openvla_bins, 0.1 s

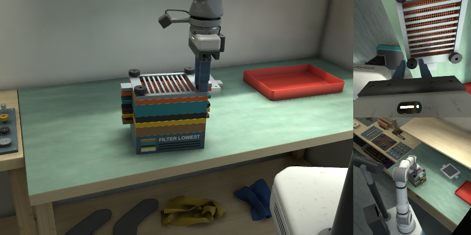R 58 -81 900, -2 90 44, -16 -44 88, 36. Camera 1302, 3 -89 -45

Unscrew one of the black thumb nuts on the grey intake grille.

129 128 127 127 159 144 84
